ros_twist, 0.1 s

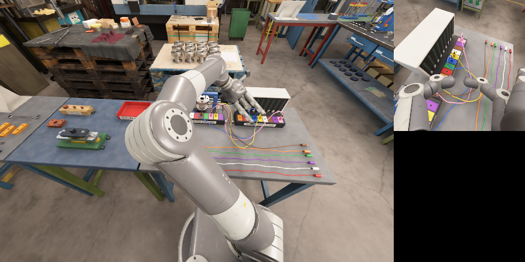R 606 -7 219, 23 -67 -71, -93 -37 5, 16, tips 0 -20 158, 30 125 157, 0 19 160, -30 124 158. Base. Camera 16 168 677, 63 9 -77, 14 -99 0

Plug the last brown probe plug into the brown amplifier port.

twist: {linear: {x: -0.056, y: -0.274, z: -0.017}, angular: {x: 0.05, y: 0.15, z: -0.29}}
gripper: {position: 0.016}
thumb: {thumb_x: 0.000, thumb_y: 0.000, thumb_z: 0.000}
index: {index_x: 0.000, index_y: 0.000, index_z: 0.000}
middle: {middle_x: 0.000, middle_y: 0.000, middle_z: 0.000}
ring: {ring_x: 0.000, ring_y: 0.000, ring_z: 0.000}
cmd_vel: {linear: {x: 0.000, y: 0.000}, angular: {z: 0.00}}
